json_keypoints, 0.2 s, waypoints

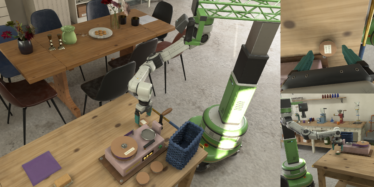R 687 507 924, -1 0 -100, -66 -75 0, 94. Camera 712 1565 1966, 0 -78 -63, -100 -5 5
{"arm": {"points": [687.9, 506.6, 1043.8, 724.3, 549.6, 923.6, 649.7, 463.7, 924.1]}}

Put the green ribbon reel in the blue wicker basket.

{"arm": {"points": [687.5, 506.4, 1028.9, 723.5, 547.6, 908.8, 651.5, 464.7, 909.0]}}
